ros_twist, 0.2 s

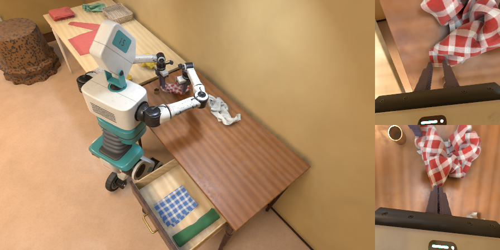R 564 -128 858, 8 18 -98, 85 -52 -3, 2. L 584 78 804, 0 0 -100, -41 -91 0, 28. Base. Camera -629 -813 2118, 57 30 -77, 50 -86 3

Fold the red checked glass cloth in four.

right_twist: {linear: {x: 0.000, y: 0.000, z: 0.000}, angular: {x: 0.00, y: 0.00, z: 0.00}}
right_gripper: {position: 0.000}
left_twist: {linear: {x: 0.000, y: 0.001, z: -0.025}, angular: {x: 0.00, y: 0.00, z: 0.00}}
left_gripper: {position: 0.028}
cmd_vel: {linear: {x: 0.000, y: 0.000}, angular: {z: 0.00}}
